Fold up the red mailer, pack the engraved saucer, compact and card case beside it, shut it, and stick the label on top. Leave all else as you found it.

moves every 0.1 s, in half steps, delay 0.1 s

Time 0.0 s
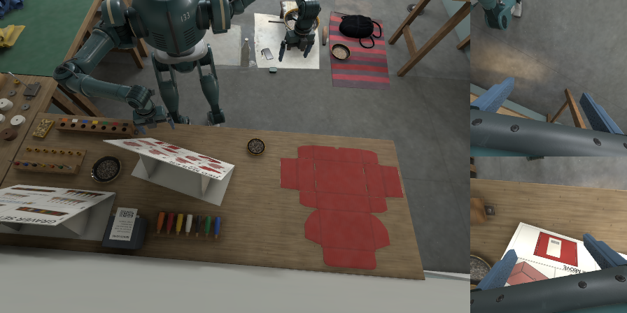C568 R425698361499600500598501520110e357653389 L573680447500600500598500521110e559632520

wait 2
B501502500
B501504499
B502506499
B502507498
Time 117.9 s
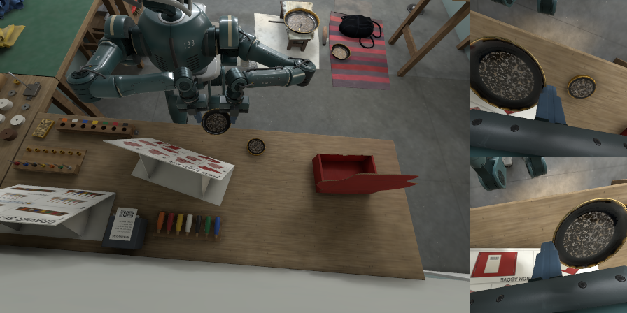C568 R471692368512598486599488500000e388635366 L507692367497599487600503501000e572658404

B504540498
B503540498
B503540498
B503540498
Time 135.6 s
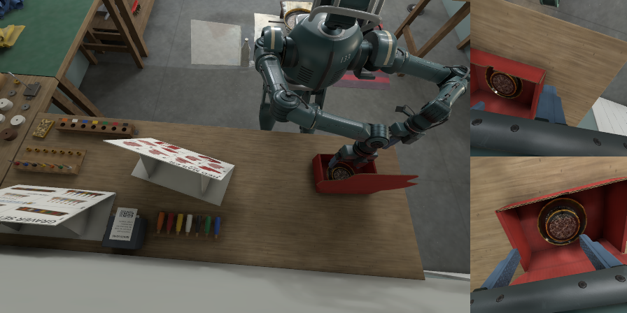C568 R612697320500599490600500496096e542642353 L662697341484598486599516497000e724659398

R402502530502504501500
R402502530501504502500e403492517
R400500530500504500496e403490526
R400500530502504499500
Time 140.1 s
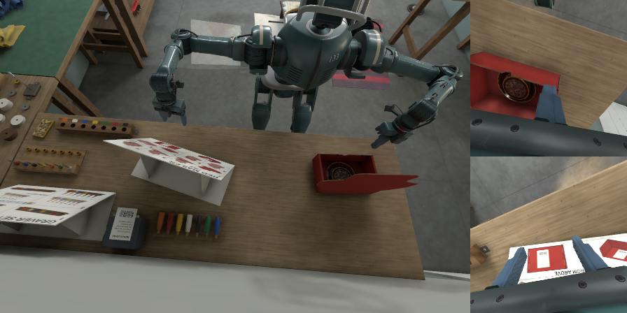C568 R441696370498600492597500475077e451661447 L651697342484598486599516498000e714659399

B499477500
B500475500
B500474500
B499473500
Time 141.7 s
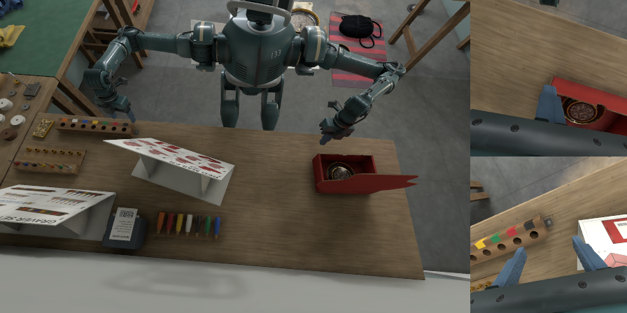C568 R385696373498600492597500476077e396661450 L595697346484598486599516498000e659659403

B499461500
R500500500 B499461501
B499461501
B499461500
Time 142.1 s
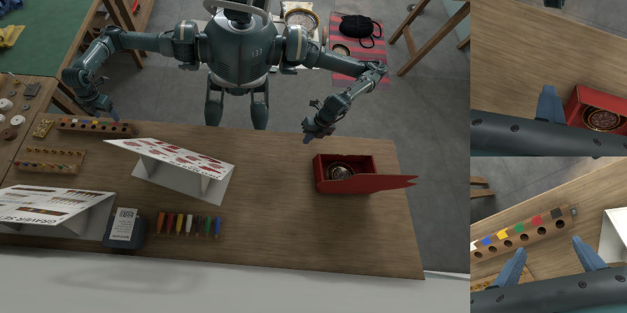C568 R368696374498600492597500476077e378661451 L578697347484598486599516498000e642659405

B499460500
B499460500
B499461500
B499462501
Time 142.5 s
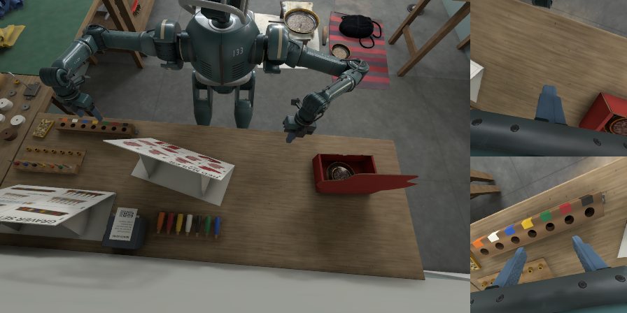C568 R350696375498600492597500476077e361661452 L560697348484598486599516498000e624659406

B499462501
B499462500
B499463500
B499464500
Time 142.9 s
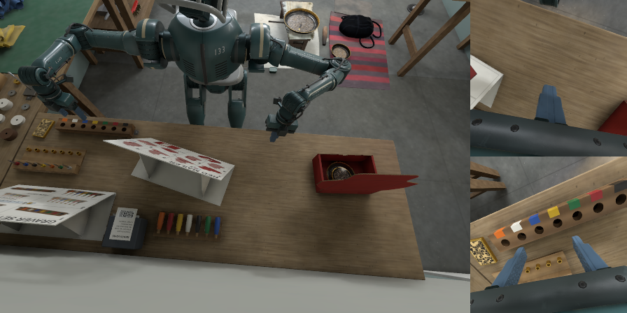C568 R333696376498600492597500476077e344661453 L543697349484598486599516498000e607659407

B499465501
B499466501
B499467500
B499468500
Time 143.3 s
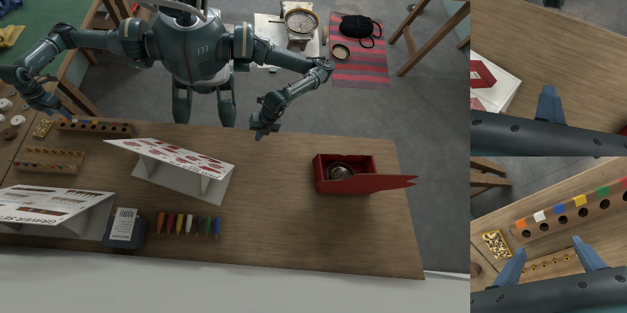C568 R318696377498600492597500476077e328661453 L528697350484598486599516498000e591659408

B499469500
B499470500
B499472500
B499473501
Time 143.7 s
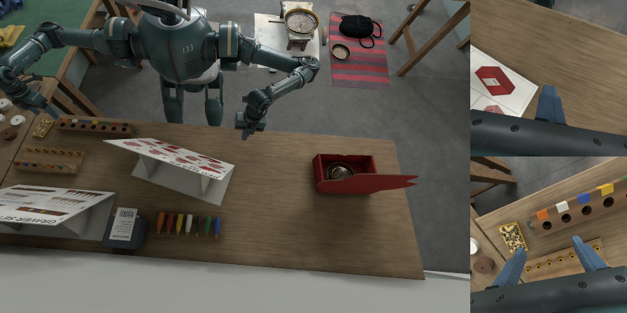C568 R304696378498600492597500476077e314661454 L514697351484598486599516498000e577659409

B499474501
B499476500
B500479500
B500480500
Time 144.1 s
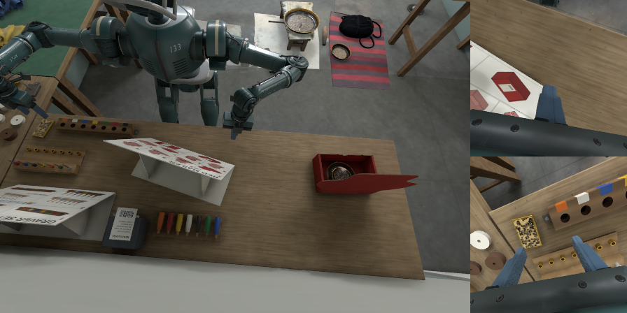C568 R293696378498600492597500476077e302661455 L503697352484598486599516499000e566659410

B499482500
B499483500
B500485500
B500487500
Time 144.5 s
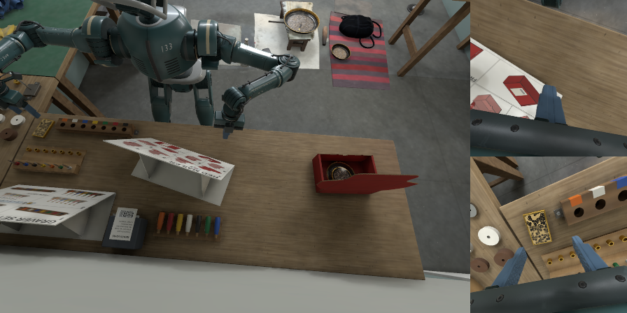C568 R285696379498600492597500476077e294661455 L495697352484598486599516499000e558659410

B500489500
B499491500
B499493500
B500495500
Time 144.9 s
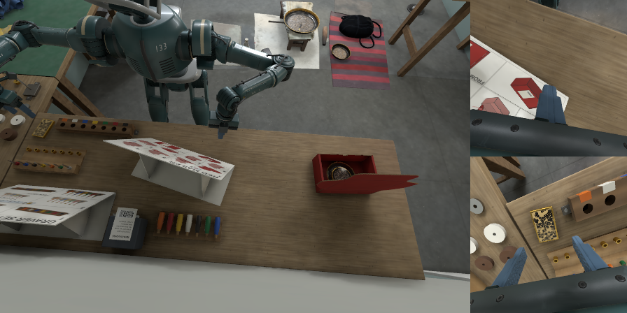C568 R280696379498600492597500476077e289661455 L491697353484598486599516499000e553659411

hold
hold
hold
hold
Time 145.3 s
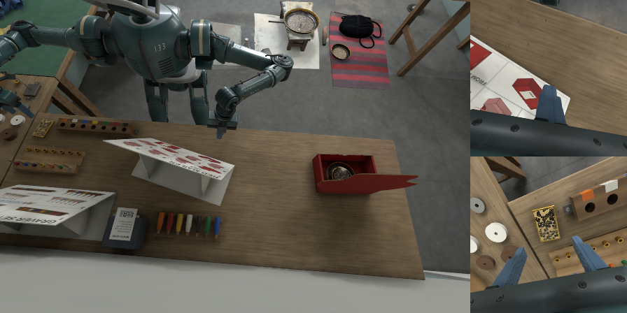C568 R280696379498600492597500476077e288661455 L490697352484598486599516499000e551659411

hold
R501532504
R502564508500502500500
R501576504
R500576498
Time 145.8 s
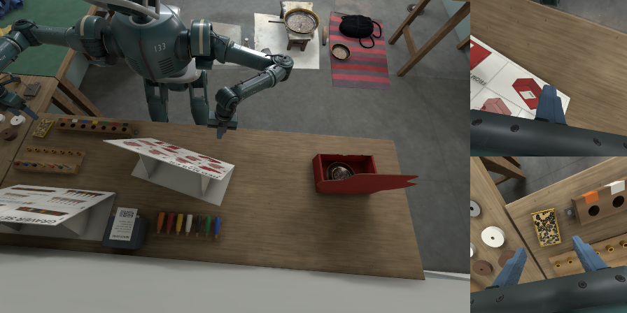C568 R280703380498600492597500476077e288661458 L490697352484598486599516499000e551659411

R499568496e501504506
R500560498e500504502
R500552498e500502500
R500546498
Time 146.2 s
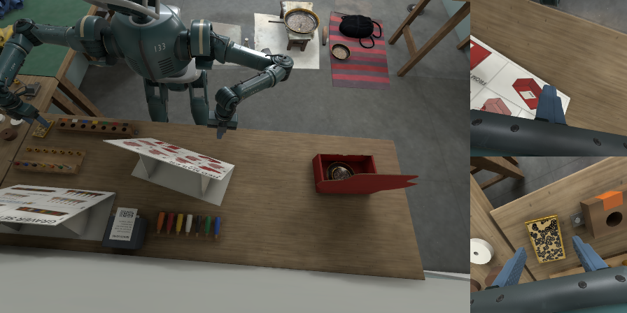C568 R280718379498600492597500476077e288662459 L490697352484598486599516499000e551659411

R500526498
hold
hold
R500498500500500500460
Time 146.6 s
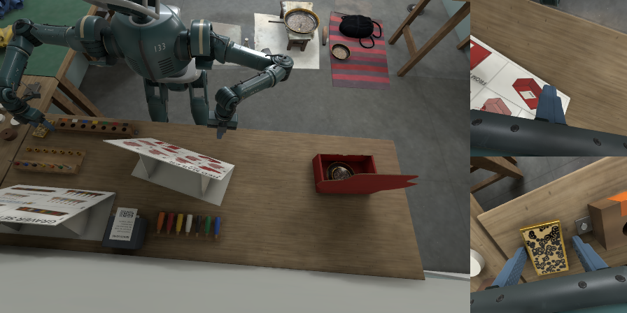C568 R280725379498600492597500476077e288661458 L490697352484598486599516499000e551659411

R500500500500500500460
R500500498500500500460
R500500500500500500460
R500500500500500500490
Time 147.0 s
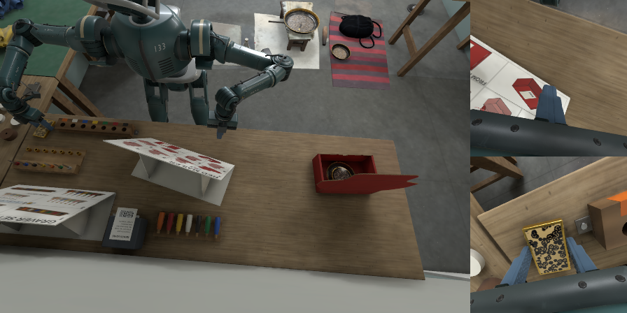C568 R279725379498600492597500476058e288661458 L490697352484598486599516499000e551659411

R500500500500500500490
R500500500500500500490
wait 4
R500476500 L456500499
R500448500 L412500495500502498500
R500424498 L396500495
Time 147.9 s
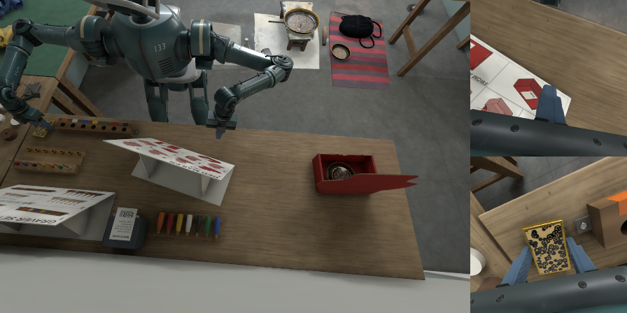C568 R280722379497600492597500476057e288661458 L486697352484598486599516499000e550660407

R504408499 L404500497501502498500
R518414499e498502492 L442500498
R536432497e497502488
R562456493e496500484 L500500500
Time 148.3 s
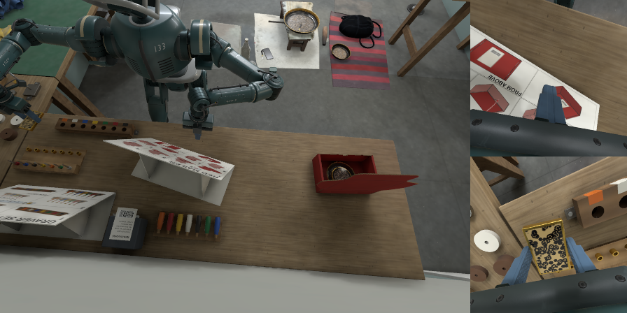C568 R281705379498600491597500476057e288661458 L467697351486598487599513497000e540663389

R582478490
R594490487
R600496487
R602500489
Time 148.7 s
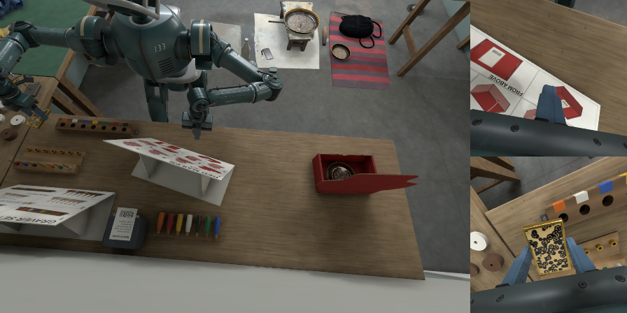C568 R298698377497600492597501475057e287660453 L467697351486598487599514497000e540663389

R602500489
R604498488
R604498488
R602498489
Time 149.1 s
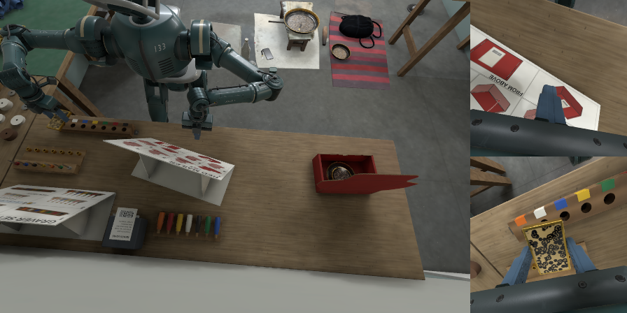C568 R321697374497600491597501475057e286657442 L467697351486598487599514497000e540663389

R602498489e509472415
R602498487501500498500e515466405
R602498487e523466401
R604498488
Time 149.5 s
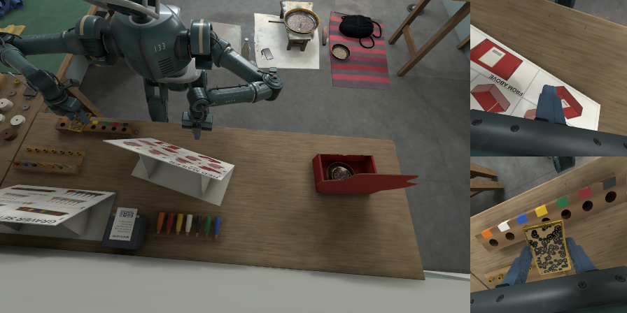C568 R343697371497600492597501475057e288651423 L467697351486598487599514497000e540663390

R604498488
R602498489
R602498487
R602498487e572470410
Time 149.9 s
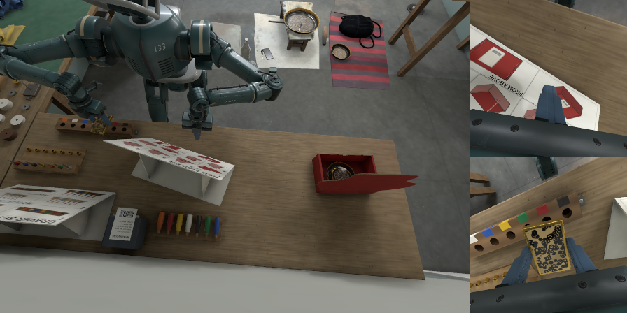C568 R366697368497600492597501475057e298644399 L467697351486598487599514497000e540663389

R602498487
R602496487
R602496489
R602498489
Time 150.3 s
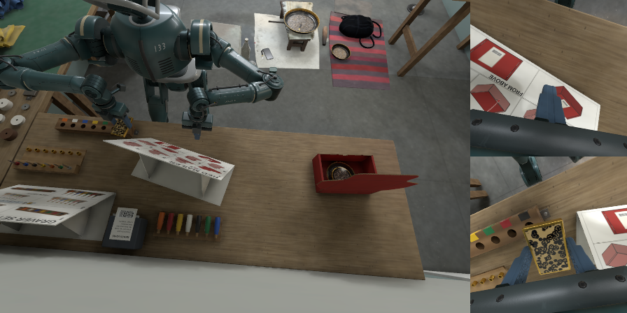C568 R389696365497600492597501475057e317639379 L467697351486598487599514497000e540663390

R602498487e597490451
R602498487e597488461
R602496487e597490469
R602496487e597498475
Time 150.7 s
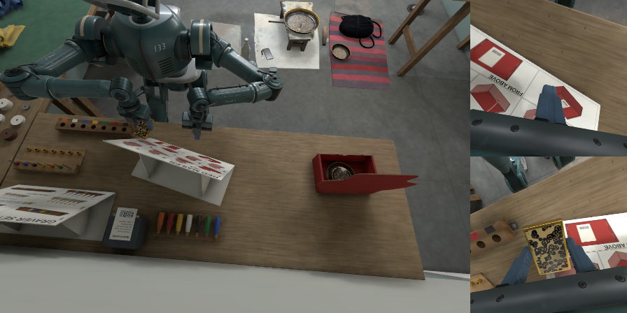C568 R412696363497600492597501475057e339636368 L467697351486598487599514497000e540663390

R594498487e591496485
R558498492e554496495
R517498496
R499498496
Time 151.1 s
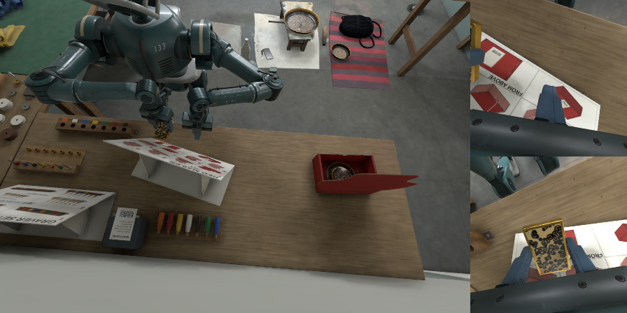C568 R431696361497600492597501475057e358635364 L467697351486598487599514497000e540663390

hold
hold
hold
hold
B500502500
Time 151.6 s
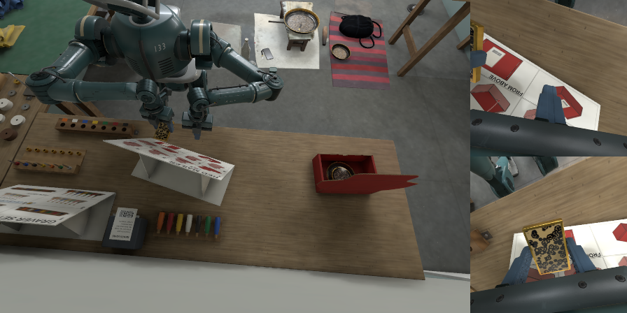C568 R431696360498600491597500475057e358636364 L467697351486598487599514497000e540663390

B500504500
B500506500
B500507500
B500509500
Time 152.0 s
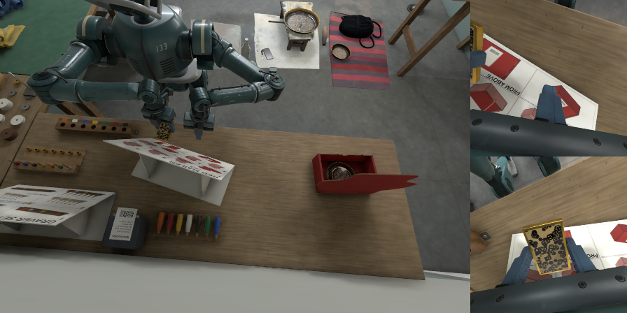C568 R433696360498600491597500475057e359636364 L469697351486598487599514497000e542663390

B501511500
B501512500
B500514500
B500516500
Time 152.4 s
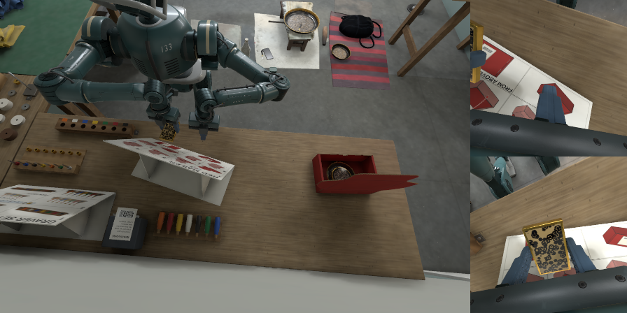C568 R438696360498600491597500475057e364636364 L474697351486598487599514497000e546663389

B500518500
B501519500
B501521500
B501522500
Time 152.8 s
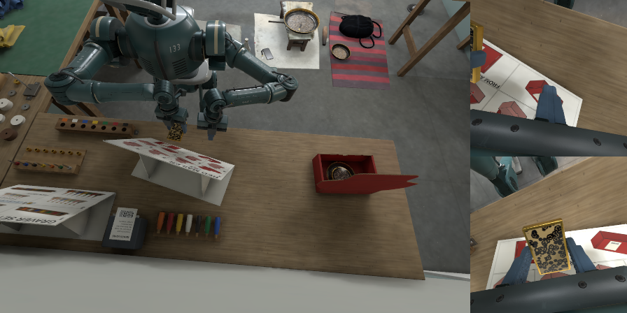C568 R446696359498600491597500475057e372636363 L482697350486598487599514497000e554663389

B500524500
B500525500
B501526500
B501528500
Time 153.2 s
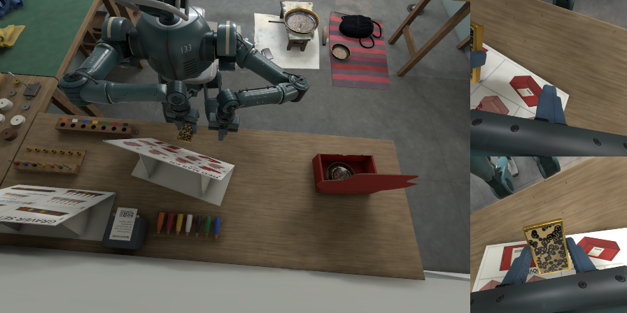C568 R457696359498600491597500475057e382636363 L493697350486598487599514497000e564663388

B501529500
B501530500
B501532500
B501533500
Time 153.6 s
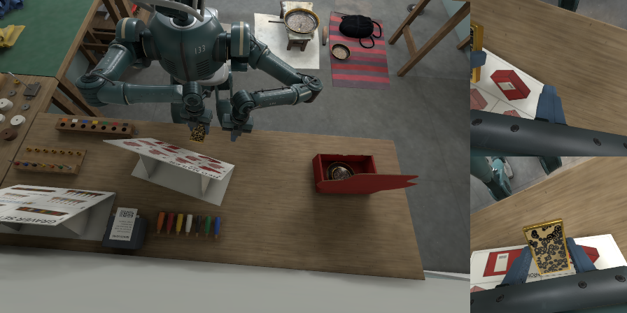C568 R470696358498600491597500475057e395636362 L506697349486598487599514497000e577663387

B501534500
B500535500
B500535500
B501536500
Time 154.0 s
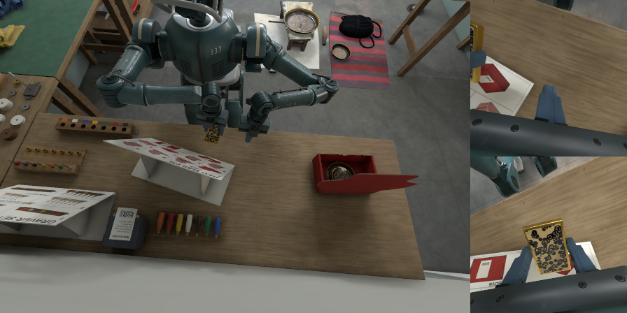C568 R486696357498600491597500475057e410636361 L522697348486598487599514497000e593663387

B501537500
B501538500
B501538500
B501539500
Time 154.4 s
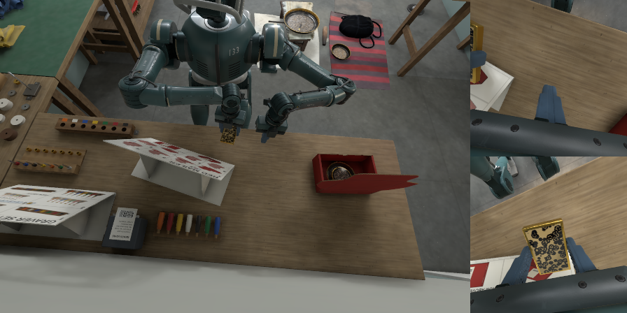C568 R502696357498600491597500475057e427636361 L538697348486598487599514497000e609663386

B501539500
B501539500
B501540500
B501540500
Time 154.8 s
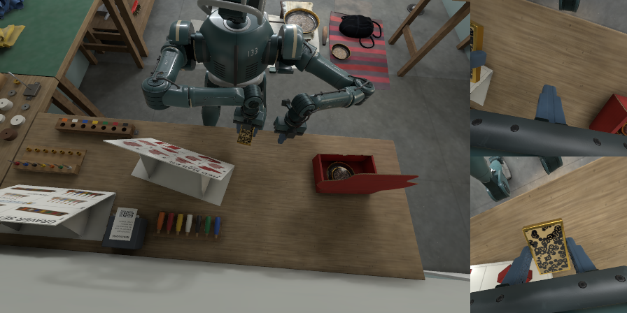C568 R520696355498600491597500475057e444636360 L556697347486598487599514497000e626663385

B501540500
B501539500
B501539500
B501539500
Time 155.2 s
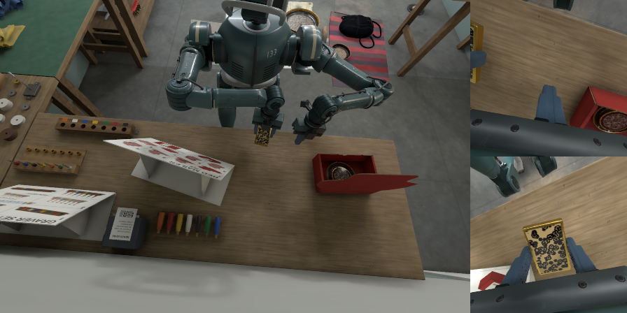C568 R538696355498600491597500475057e462636359 L574697346486598487599514497000e644663384

B501539500
B501539500
B501539500
B501538500
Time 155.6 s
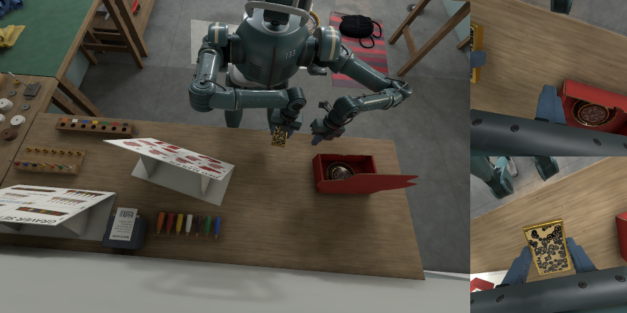C568 R555696354498600491597500475057e479636358 L591697345486598487599514497000e662663383

B501538500
B501537500
B501536500
B501535500
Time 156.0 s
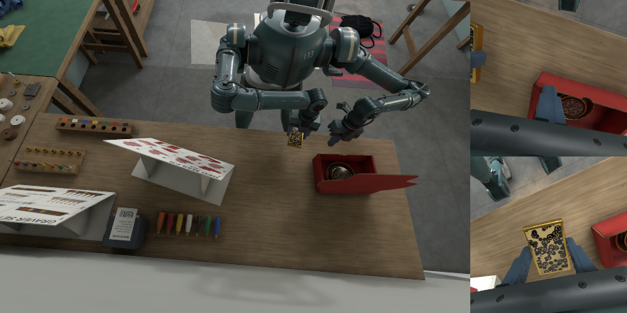C568 R572696353497600491597500475057e496636357 L608697344486598487599514497000e679663382

B501534500
B501533500
B501532500
B501531500
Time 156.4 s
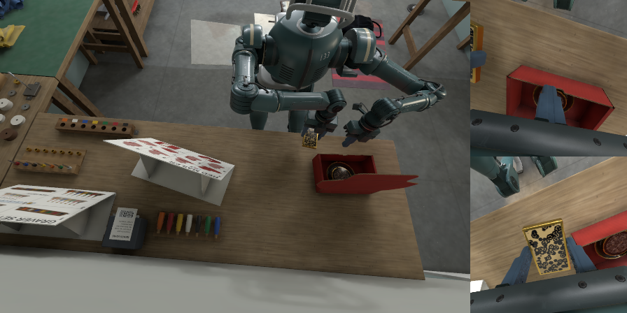C568 R587696352498600491597500475057e512636356 L623697343486598487599514497000e694663381

B501530500
B501529500
B501528500
B501526500
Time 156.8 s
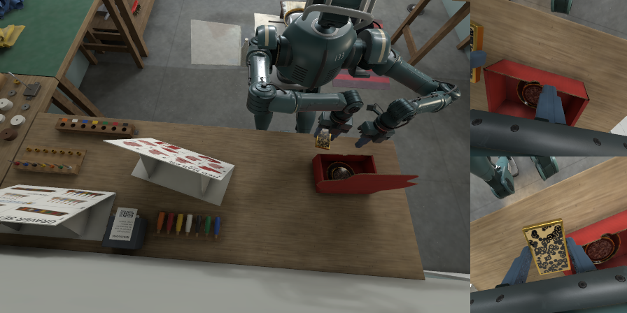C568 R600696351498600491597500475057e525636355 L636697342486598487599514497000e708663380

B500524500
B500523500
B501522499
B501521500
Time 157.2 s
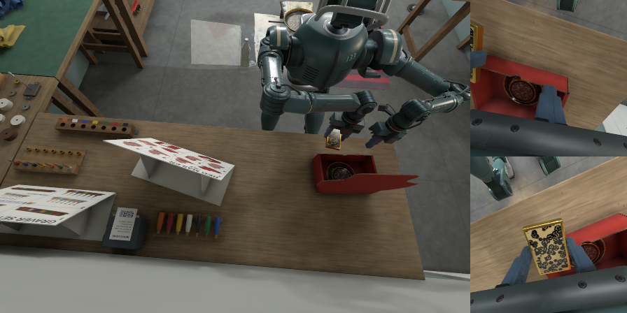C568 R611696350498600491597500475057e536636354 L647697342486598487599514497000e719663380

B500519500
B500517500
B501515500
B501513500
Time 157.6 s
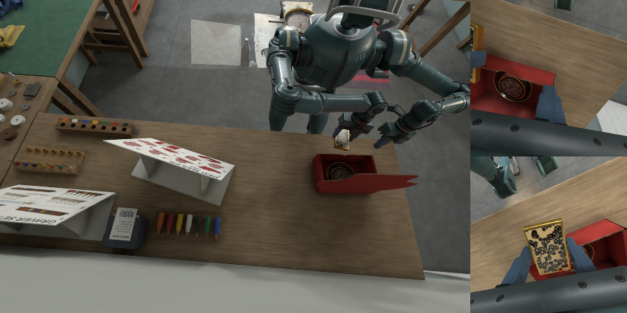C568 R619696350498600491597500475057e545636354 L655697341486598487599514497000e727663379

B500511500
B500510500
B500509500
B500507500
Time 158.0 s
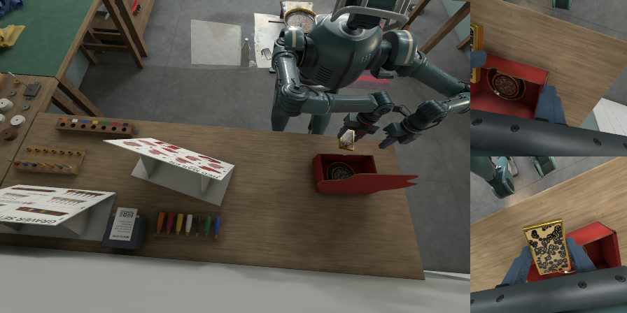C568 R624696350498600491597500475057e550636354 L660697341486598487599514497000e733663379

B500505500
hold
hold
hold
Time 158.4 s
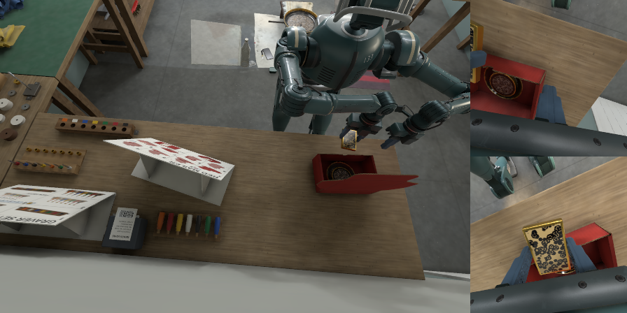C568 R626696350497600491597500475057e552636354 L662697341486598487599514497000e735663379

R497504466
R497508431
R494510419
R494510421
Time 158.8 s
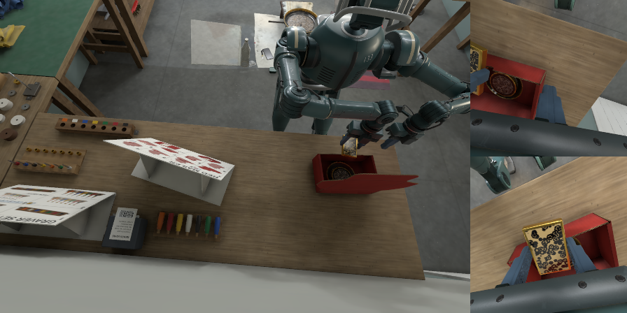C568 R625697340497600492597500475057e552637353 L662697341486598487599514497000e735663379

R497508422
R497510422
R497520433
R497530449
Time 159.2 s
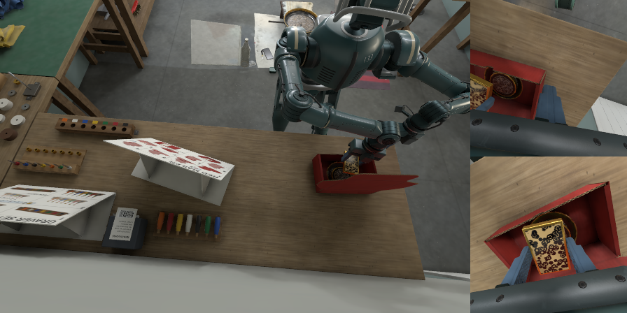C568 R624699322497600492597501475057e554641352 L662697341486598487599514497000e735663379

R498546468
R500558484
R501562496500500498500
R500558500
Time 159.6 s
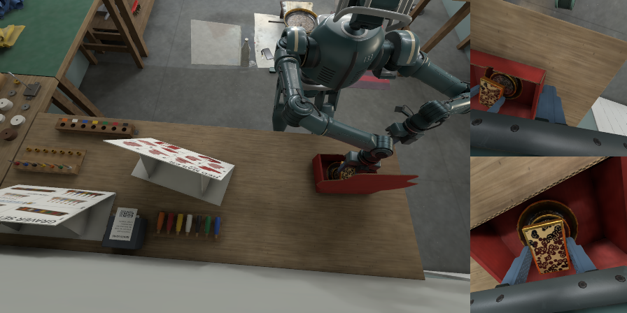C568 R624711316497600492597501475057e557647351 L662697341486598487599514497000e735663379

R500546500
R500532500500500500512
R500516500
R500504500
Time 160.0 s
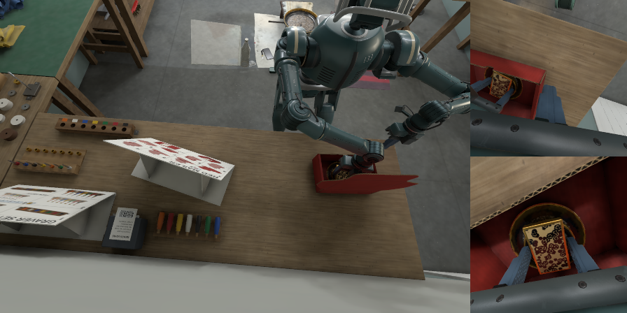C568 R624720316498600492597500475066e557653351 L662697341486598487599514497000e735663379

hold
hold
hold
R500458500
R498418500
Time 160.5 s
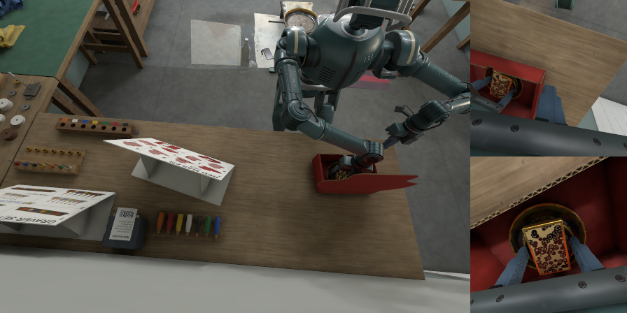C568 R624719316498600492597500475069e557653351 L662697341486598487599514497000e735663379

R494408501
R487420499500498498488
R468440496497496488500
R447462493495494479481
